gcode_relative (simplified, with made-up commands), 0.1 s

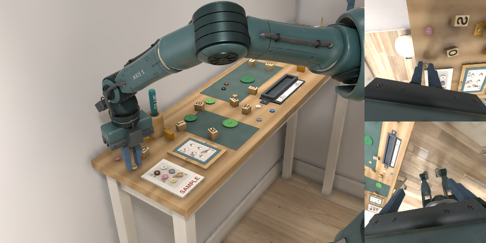R 346 63 1177, 0 0 -100, 0 -100 0, 110. L 97 700 915, 1 -1 -100, 55 -84 1, 15. Base. Camera -677 561 1508, 85 1 -53, -2 -100 -6

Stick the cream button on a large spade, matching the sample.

T2 G91 G1 X2.7 Y-11.8 Z10.5 A0.1 B0.0 C5.6 S10.2
